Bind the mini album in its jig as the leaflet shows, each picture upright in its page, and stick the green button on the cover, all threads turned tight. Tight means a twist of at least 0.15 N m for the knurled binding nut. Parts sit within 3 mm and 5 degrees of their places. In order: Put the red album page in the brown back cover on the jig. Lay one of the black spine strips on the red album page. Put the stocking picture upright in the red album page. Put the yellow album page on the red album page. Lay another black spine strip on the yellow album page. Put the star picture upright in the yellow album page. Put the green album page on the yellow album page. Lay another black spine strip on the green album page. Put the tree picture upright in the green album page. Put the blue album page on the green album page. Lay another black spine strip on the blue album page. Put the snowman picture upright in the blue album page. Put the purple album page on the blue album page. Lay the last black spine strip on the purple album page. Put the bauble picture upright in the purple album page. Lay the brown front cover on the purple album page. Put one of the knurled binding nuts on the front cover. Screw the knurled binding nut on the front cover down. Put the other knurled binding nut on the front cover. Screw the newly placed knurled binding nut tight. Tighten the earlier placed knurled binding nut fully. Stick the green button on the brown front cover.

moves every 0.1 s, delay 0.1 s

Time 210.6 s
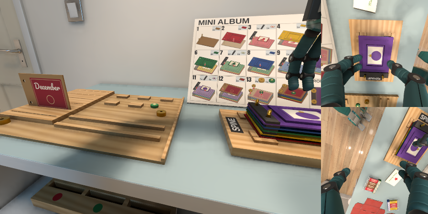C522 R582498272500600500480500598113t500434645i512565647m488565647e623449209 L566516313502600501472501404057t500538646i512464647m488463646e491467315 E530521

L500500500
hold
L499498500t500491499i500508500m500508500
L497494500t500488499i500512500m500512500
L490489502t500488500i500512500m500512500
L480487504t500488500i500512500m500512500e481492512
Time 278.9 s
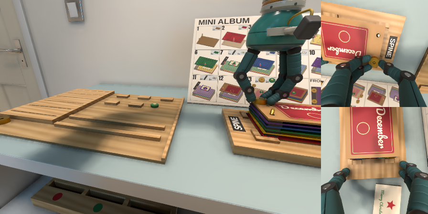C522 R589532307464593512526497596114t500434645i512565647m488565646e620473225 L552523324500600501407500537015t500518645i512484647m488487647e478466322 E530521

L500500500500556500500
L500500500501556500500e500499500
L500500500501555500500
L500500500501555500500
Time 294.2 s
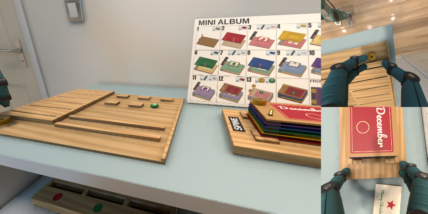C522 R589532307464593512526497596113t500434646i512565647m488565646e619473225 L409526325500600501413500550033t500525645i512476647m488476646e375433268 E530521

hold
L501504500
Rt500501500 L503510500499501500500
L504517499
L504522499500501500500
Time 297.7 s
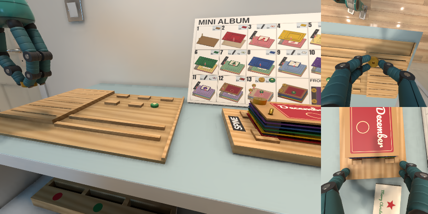C522 R589532307465593513526497596114t500433645i512565647m488566647e620473225 L438513321500600501401500517017t500517645i512483647m488483647e378437281 E530521

L552501494500480499500
L552500493500481499500
L551500493499481499500e537523546
L551500493499480499500
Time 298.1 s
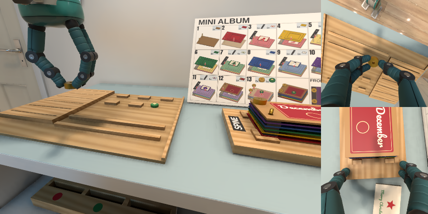C522 R589532307464593512526497596114t500434646i512565647m488565646e620473225 L463514318500600500401500485017t500517645i512483647m488483647e392450307 E530521

Rm500500501 L552500493499480499500
L552501493499481499500
L551501493500481499500
L551501493500481499500
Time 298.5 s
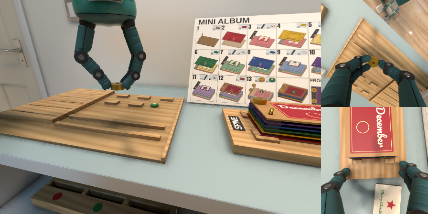C522 R589532307464593512526497596114t500434646i512565647m488565647e620472225 L483514316500600500408500460017t500517645i512483647m488483647e409457320 E530521

L551500493499481500500
L551500493499481500500
Rt500502500 L551501493500481499500
L551501492500481499500e552501504
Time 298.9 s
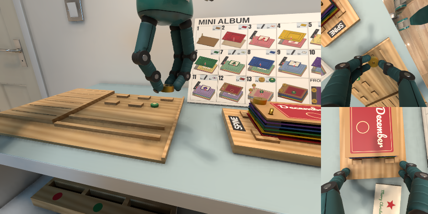C522 R589532307465593512526497596114t500434646i512565647m488565647e620472225 L505514313499600500423499436017t500517645i512483647m488483647e433461328 E530521

L551500493500481499500t500495499i500505498m500506498e551499500
L551500493500481499500e550500496
Rm500500499 L550500493499481500500e549500493
L546501494500481500500
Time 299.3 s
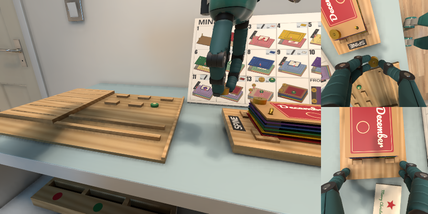C522 R589532307465593513526497596114t500434645i512565647m488565647e620472225 L527514310500600500445500416017t500517646i512484646m488484647e456462328 E530521

L538501495500482499500
L529500496500484499500
Rt500502501m500500501 L519500497500487499500
L510500499500480499500
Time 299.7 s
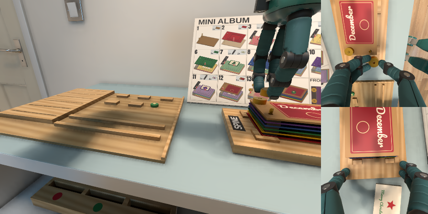C522 R589532307464593512526497596114t500434645i512565647m488565646e620472225 L544514308500600500470500405017t500518646i512484646m488484647e473462324 E530521

L503500500499462500500
L501501500499450500500
L500501500499446500500e499496500
Rm500499500 L500500500499445500500
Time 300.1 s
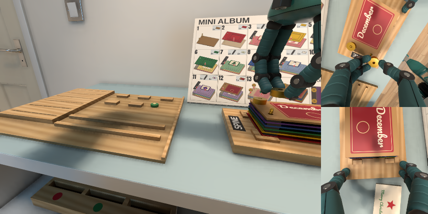C522 R589532307465593512526497596114t500434645i512565647m488565647e620472225 L547514307500600500530500405017t500518646i512484646m488484647e475461323 E530521

L500499500499445500500
L500500500500457500500
L500500501500480500500
Rt500502501 L501500501500495500500
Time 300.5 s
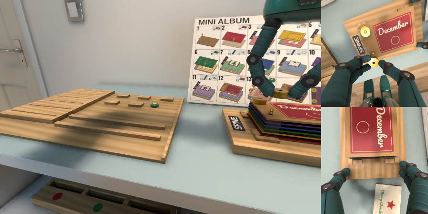C522 R589532307464593512526497596114t500434645i512565647m488565647e620473225 L547514307500600500584500446017t500518646i512484646m488484647e475461323 E530521

hold
hold
L500500500
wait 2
L501504502499500500500
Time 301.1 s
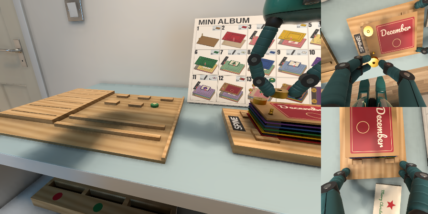C522 R589532307464593512526497597114t500434646i512565647m488565647e620473225 L547514307500600500585500447017t500518646i512484646m488484647e475461323 E530521

L502509505499499500500
L502514506499499500500
L502516505
L501513503499500500500
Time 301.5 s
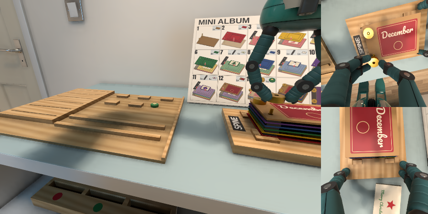C522 R589532307464593512526497597114t500434646i512565647m488565647e620473225 L547519309500600499585499448017t500518646i512484646m488484647e475464324 E530521

L501508501
L501506500
L501507500
hold
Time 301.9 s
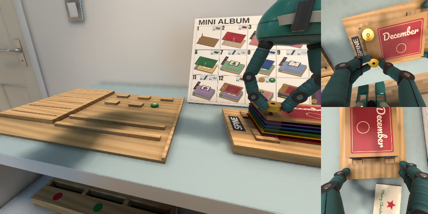C522 R589532307465593512526497597113t500434646i512565647m488565647e620473225 L548522309500600498585499448016t500517646i512485646m488484647e475465324 E530521

Rt500501500
Lt500493498i500503499m500503499
hold
hold
Rm500501500 L499500500501523500500e499497500
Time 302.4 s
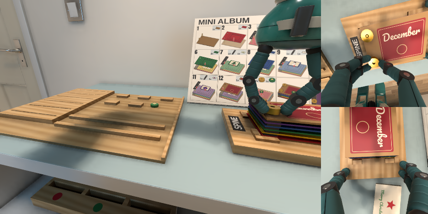C522 R589532307464593512526497596114t500434645i512565647m488565647e620472225 L548523309500600498585499448015t500517646i512484646m488485646e475466324 E530521

L499500500501546500500
L499500500501554500500
L499500500501555500500
Rm500499500 L499500500501555500500e500499500
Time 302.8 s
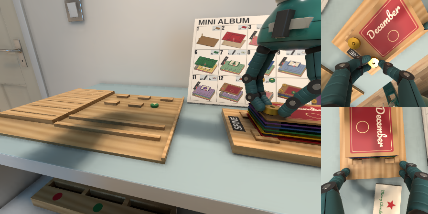C522 R589532307464593512526497596114t500434645i512565647m488566647e620473225 L548523309499600499527499404016t500517646i512484646m488485646e475466323 E530521

L499500500501555500500
L499500501501555500500
Rt500502501 L499500501501555500500
L499500501501555500500e500498500
